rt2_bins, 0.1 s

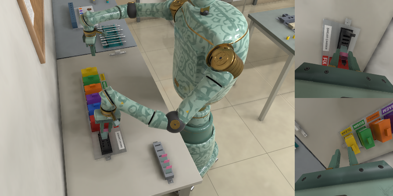R 535 -360 180, 0 0 -100, 26 97 0, 24. L 567 166 101, 19 1 -98, 98 0 19, 25. Base. Camera 591 909 1039, -21 -67 -71, -96 29 0

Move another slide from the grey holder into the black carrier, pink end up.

0 128 128 128 128 128 128 199 130 128 127 128 132 128 203 128 128 128
